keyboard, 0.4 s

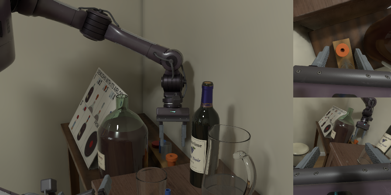R -143 490 793, 11 7 99, 91 -41 -7, 110. L 88 577 1226, -1 94 -35, -100 0 3, 61. Base. Camera 697, 0 32 95, 100 0 0

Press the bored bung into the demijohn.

L> f1 w1
